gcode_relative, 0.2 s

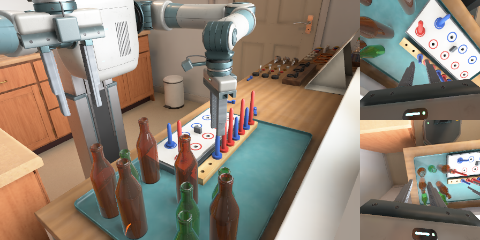R 485 -382 313, 0 0 -100, 26 97 0, 50. L 602 -48 134, 0 0 -100, -77 64 0, 36. Base. Camera 909 -606 498, -55 69 -47, 80 60 -5

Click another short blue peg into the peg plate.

T2 G91 G1 X-0.6 Y0.2 Z-30.2 A-0.1 B0.1 C0.0 S35.6
